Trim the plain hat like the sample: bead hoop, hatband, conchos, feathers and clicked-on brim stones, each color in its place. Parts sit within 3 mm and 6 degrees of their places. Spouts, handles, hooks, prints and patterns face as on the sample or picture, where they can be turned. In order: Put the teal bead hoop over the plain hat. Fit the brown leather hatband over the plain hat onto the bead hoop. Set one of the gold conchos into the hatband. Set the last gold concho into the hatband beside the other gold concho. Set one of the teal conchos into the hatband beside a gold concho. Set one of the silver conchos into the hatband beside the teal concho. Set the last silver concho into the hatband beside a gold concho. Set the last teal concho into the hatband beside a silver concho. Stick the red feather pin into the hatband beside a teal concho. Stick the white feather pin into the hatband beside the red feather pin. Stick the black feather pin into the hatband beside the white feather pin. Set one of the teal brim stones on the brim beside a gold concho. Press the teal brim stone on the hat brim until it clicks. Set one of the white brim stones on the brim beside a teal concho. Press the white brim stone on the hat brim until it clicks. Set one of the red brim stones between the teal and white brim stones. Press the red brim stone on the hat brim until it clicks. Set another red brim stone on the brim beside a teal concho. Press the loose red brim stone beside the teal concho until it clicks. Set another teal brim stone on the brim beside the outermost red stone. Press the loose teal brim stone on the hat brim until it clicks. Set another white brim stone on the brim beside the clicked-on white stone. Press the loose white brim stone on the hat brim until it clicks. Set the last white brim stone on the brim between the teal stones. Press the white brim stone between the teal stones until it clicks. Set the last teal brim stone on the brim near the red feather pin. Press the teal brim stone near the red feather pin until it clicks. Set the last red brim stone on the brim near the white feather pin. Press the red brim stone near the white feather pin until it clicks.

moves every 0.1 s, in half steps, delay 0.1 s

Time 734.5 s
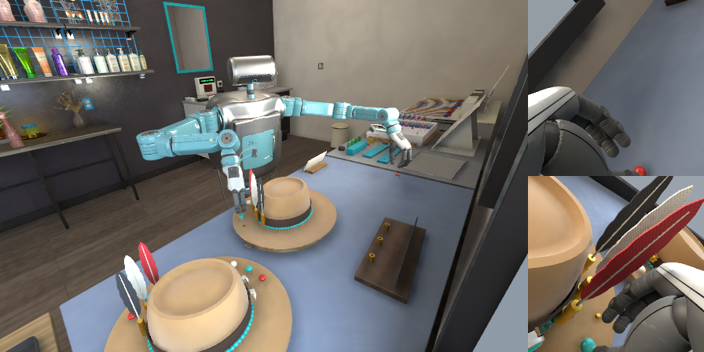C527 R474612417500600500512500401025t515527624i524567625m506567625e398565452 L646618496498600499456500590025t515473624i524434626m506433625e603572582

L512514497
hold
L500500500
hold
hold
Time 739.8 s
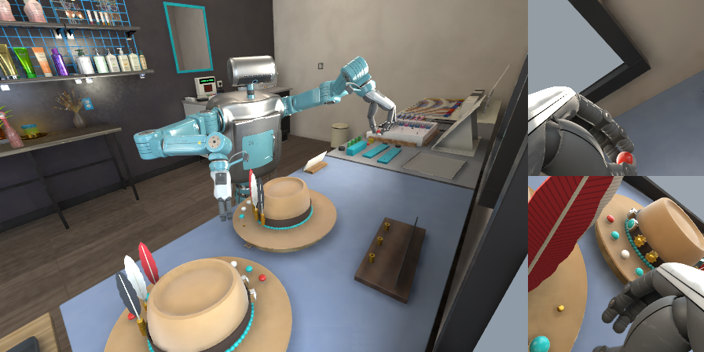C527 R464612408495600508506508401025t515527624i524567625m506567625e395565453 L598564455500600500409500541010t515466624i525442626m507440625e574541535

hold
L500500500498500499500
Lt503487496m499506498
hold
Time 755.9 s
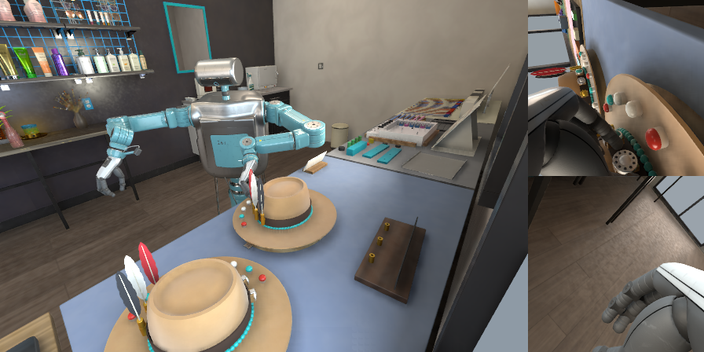C527 R346612457501600509441508420025t515527624i524567625m506567625e321565536 L491617440560564452563500578019t515477624i515429625m506457574e549575492

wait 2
Lt500497500i500503500
Lt500495500i500505500
Lt500495500i500505500
Lt500495500i500505500
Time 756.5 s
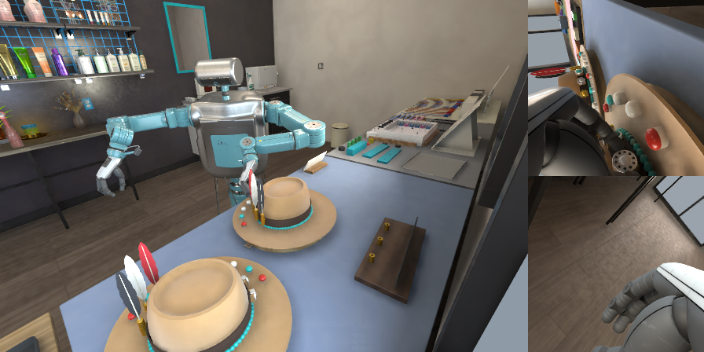C527 R346612457501600509441508420025t515527624i524567625m506567625e321565536 L491617440559564452563500578014t515473624i515433625m506457574e549576492

Lt500496500i500505500
Lt500498499i500503499
Lt500494498i501507498m500500498
Lt501488496i502511496m500500497
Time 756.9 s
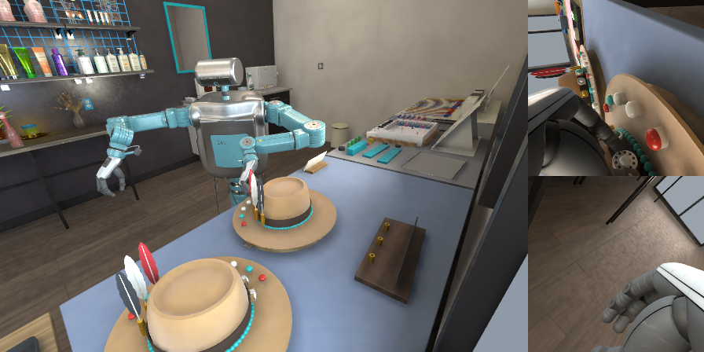C527 R346612457501600509441508419025t515527624i524567625m506567625e321565536 L491617440559564452563500578011t515472624i515435626m506457574e549575492

Lt501487496i502512496m500500497
Li502512497m500500497
Lt501488497m500500497
L502502501m500500497
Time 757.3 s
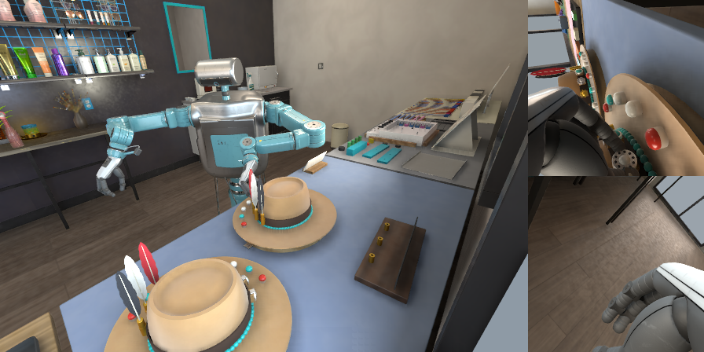C527 R346612457501600509441508419025t515527624i524567625m506567625e321565536 L491617440559564452563500578009t515470624i516436625m506457570e549576492

L505504504m500500497
hold
Li501513496m500500497
hold
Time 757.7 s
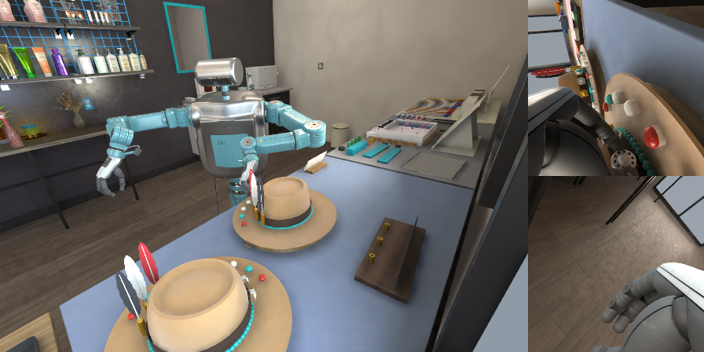C527 R346612457501600509441508420025t515527624i524567625m506567625e321565536 L491617440559564452563500578009t515470624i516435626m507456567e549576492

Lm500500497
Lt502491498i502510497
Lt501497499i501503499m500500501
Lt500501500i500499500
Lt500501500i500499500
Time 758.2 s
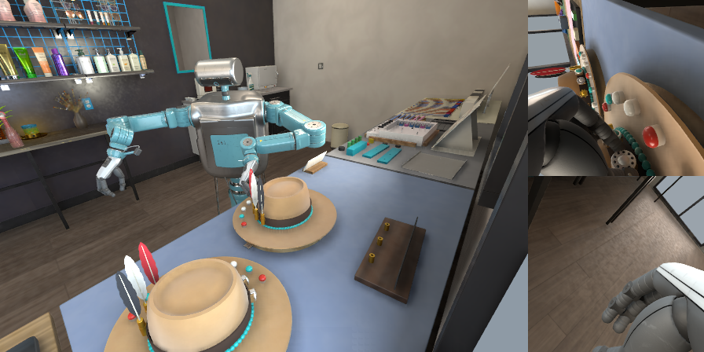C527 R346612457501600509441508420025t515527624i524567625m506567625e321565536 L491618441559564452563500578010t515471624i515435625m507457565e549576492

Lt500502500i500499500
L500500500t500502500i500498500
Lt500504500i500496500
Lt500503500
Lm500500503
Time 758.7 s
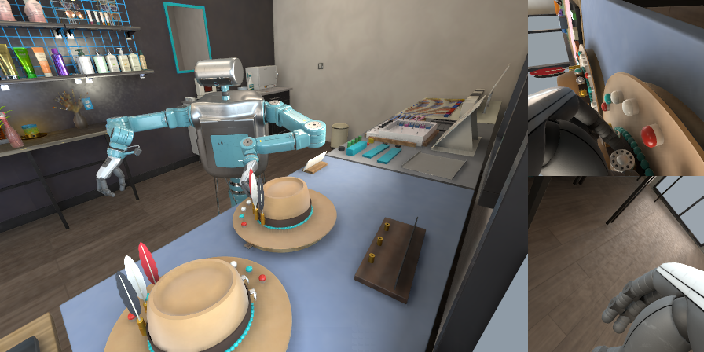C527 R346612457501600509441508419025t515527624i524567625m506567625e321565536 L491618441559564452563500578015t514474624i515431625m507456566e550576492

Lt501502500m500500506
L499498502
L494492505
L486484512
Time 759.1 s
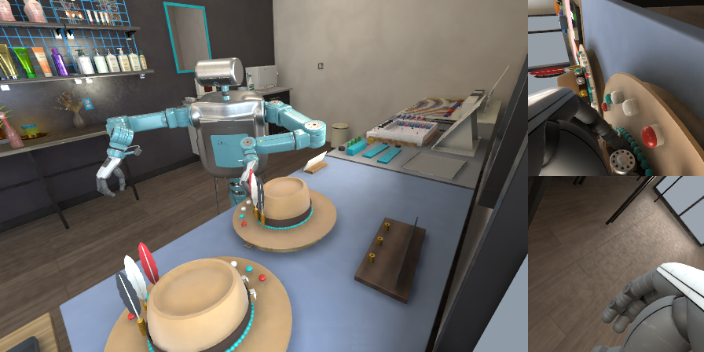C527 R346612457501600509441508420025t515527624i524567625m506567625e321565536 L491618441559564452563500578018t515476624i515429625m507457571e549576492

L477476517m500500502
L471472521
L475474519m500500502
L483480515
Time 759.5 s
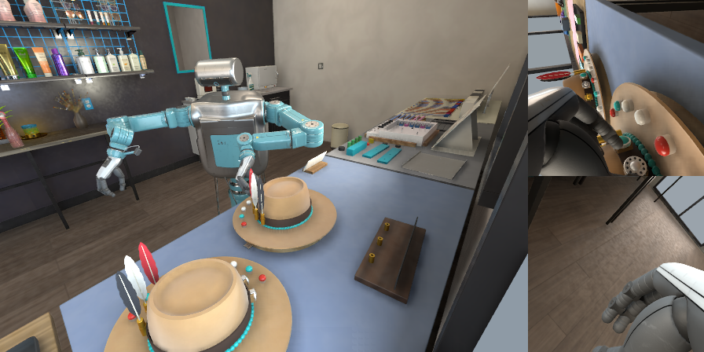C527 R346612457501600509441508420025t515527624i524567625m506567625e321565536 L487613444559564452563500578019t515477624i515429625m507457573e546575490

L492490507
hold
hold
hold
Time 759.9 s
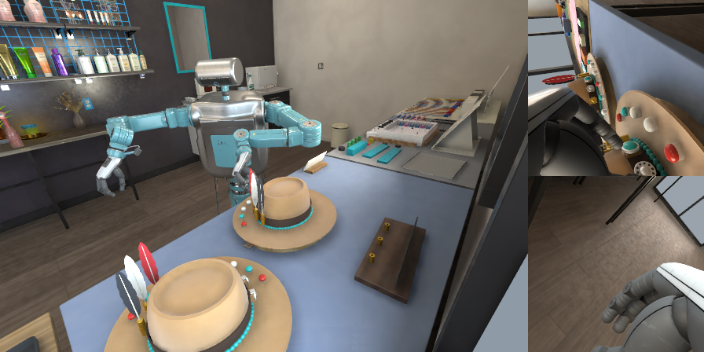C527 R346612457501600509441508420025t515527624i524567625m506567625e321565536 L484610446559564452563500578019t515477624i515429625m507457574e544574489

L506492499504498505500
L510484497509496512500
L516472495514494518500
L524462495519494525500
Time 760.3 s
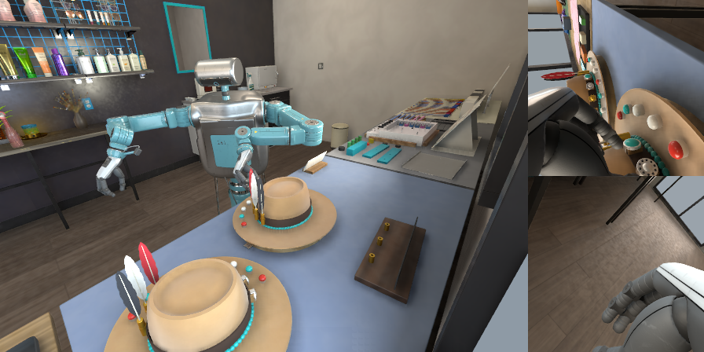C527 R346612457501600509441508419025t515527624i524567625m506567625e321565536 L486608446556570456562500579019t515477624i515429625m507457574e546573489

L532450494526492532500
L538442493528490539500e553468533
L539438492529490542500
L540438490527488543500
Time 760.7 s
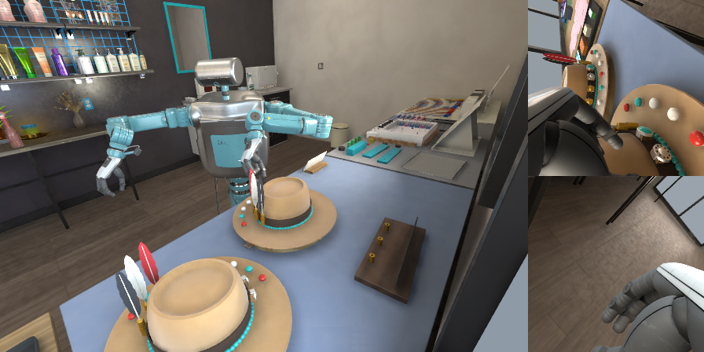C527 R346612457501600509441508419025t515527624i524567625m506567625e321565536 L492598445539588474556500583019t515477624i515429625m507457574e555568495

L542440491527488543500
L542440491526490545500
L540440493526490545500
L542442494526488545500
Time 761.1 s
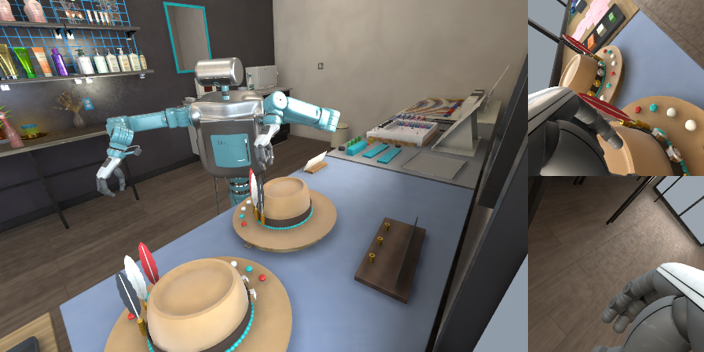C527 R346612457501600509441508419025t515527624i524567625m506567625e321565536 L500585444509599495550500587019t515477624i515429625m507457574e564564502

L542444494523488545500
L540448493522490544500
L535454494518492539500
L528464496516492532500
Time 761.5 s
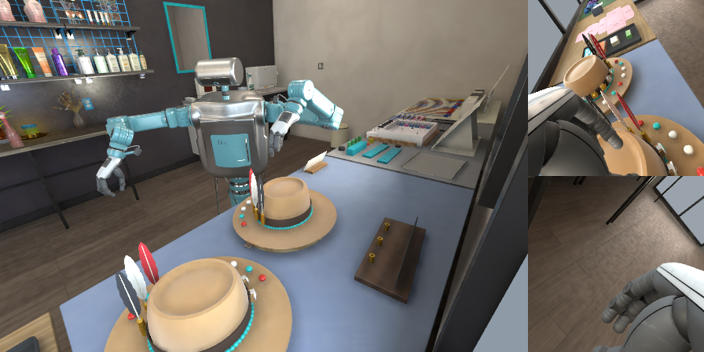C527 R346612457501600509441508419025t515527624i524567625m506567625e321565536 L507573443476597511543500590019t515477624i515429625m507457574e569563507

L520474497510494523500
L511484498506496515500
L506492499
hold
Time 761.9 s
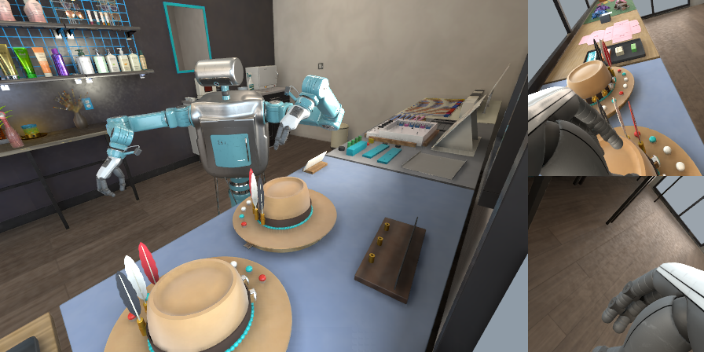C527 R346612457501600509441508420025t515527624i524567625m506567625e321565536 L510568443461591517539500592019t515477624i515429625m507457574e571564509

L500500500500500500500
hold
hold
hold
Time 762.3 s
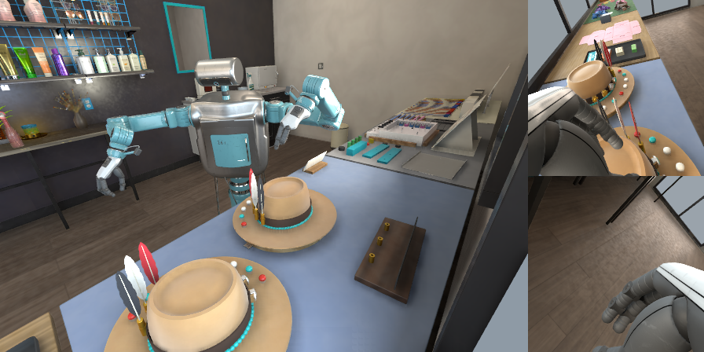C527 R346612457501600509441508420025t515527624i524567625m506567625e321565536 L510568443461591517539500592019t515477624i515429625m507457574e571564509

hold
hold
hold
hold
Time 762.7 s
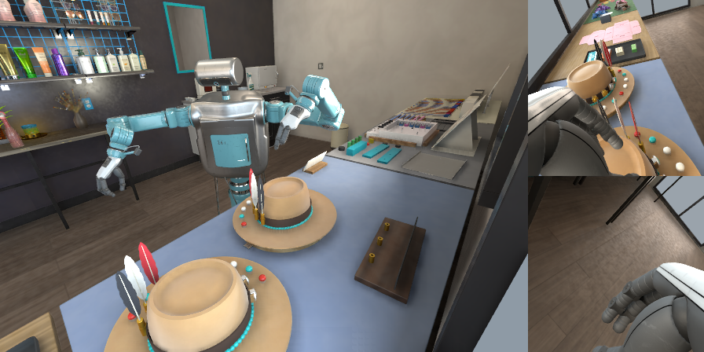C527 R346612457501600509441508420025t515527624i524567625m506567625e321565536 L510568443461591517539500592019t515477624i515429625m507457574e571564509

done
